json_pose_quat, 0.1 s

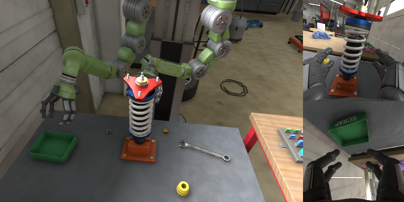R 620 -409 163, 62 -17 -77, 26 96 -1, 66, tips 19 -41 147, 18 41 146, -18 41 147, -18 -40 146. L 493 -76 255, 100 8 0, 8 -98 18, 106, tips 18 61 147, 18 -61 147, -18 -61 146, -18 61 146. Base. Camera 1073 21 726, -75 -8 -65, -16 98 6
{"right": {"position": [0.620, -0.409, 0.163], "rotation": [0.337, 0.124, 0.932, -0.049], "gripper": 0.066, "thumb": [0.019, -0.041, 0.147], "index": [0.018, 0.041, 0.146], "middle": [-0.018, 0.041, 0.147], "ring": [-0.018, -0.040, 0.146]}, "left": {"position": [0.493, -0.076, 0.255], "rotation": [0.036, 0.702, 0.091, 0.706], "gripper": 0.106, "thumb": [0.018, 0.061, 0.147], "index": [0.018, -0.061, 0.147], "middle": [-0.018, -0.061, 0.146], "ring": [-0.018, 0.061, 0.146]}, "base": [0.000, 0.000, 0.000]}

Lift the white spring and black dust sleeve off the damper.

{"right": {"position": [0.620, -0.409, 0.162], "thumb": [0.019, -0.042, 0.147], "middle": [-0.018, 0.040, 0.147], "ring": [-0.018, -0.041, 0.146]}, "left": {"position": [0.499, -0.075, 0.255], "middle": [-0.018, -0.061, 0.147], "ring": [-0.018, 0.061, 0.147]}}
